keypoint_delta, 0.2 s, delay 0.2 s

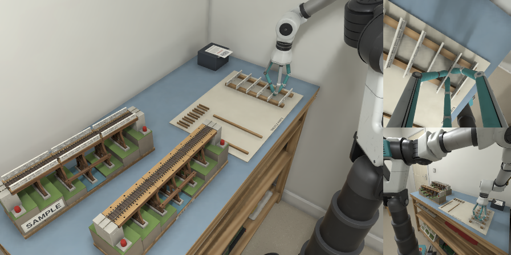R 355 783 1140, 0 100 0, 80 0 -61, 10, tips 0 -3 199, 13 8 200, -13 8 200. Base. Camera 817, 0 66 75, 100 0 0

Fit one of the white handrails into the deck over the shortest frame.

R494473493506501494491501505t500508497i497494498m504493498 B500500500
